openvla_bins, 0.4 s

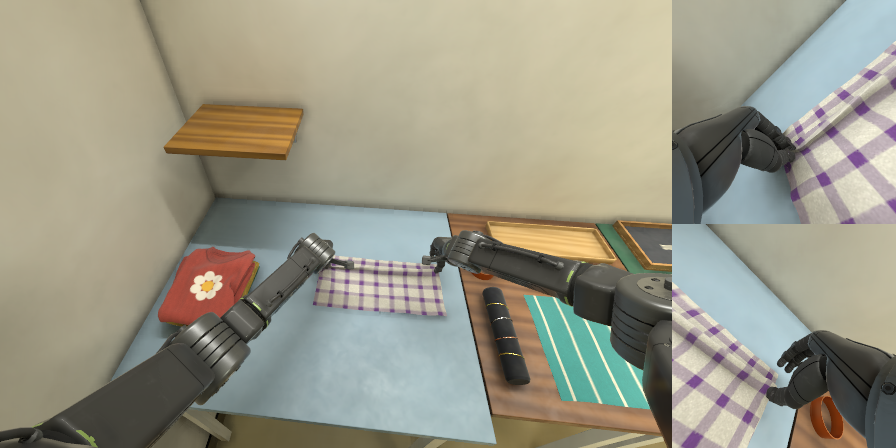R 265 104 803, 1 68 73, 7 -73 68, 30, tips 13 18 104, 18 60 106, 3 61 105, -11 61 102, -24 63 92. L -26 114 850, 0 68 73, -7 73 -68, 0, tips 13 -35 104, 18 -43 106, 4 -40 105, -11 -38 102, -23 -40 92. Base. Camera 706, 0 -69 -72

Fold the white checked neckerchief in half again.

129 130 133 128 128 128 93 128 128 128 128 128 128 128 128 128 128 128 128 128 128 128 128 128 128 128 128 128 0 128 128 128 128 128 128 128 128 128 128 128 128 128 128 128 128 128 128
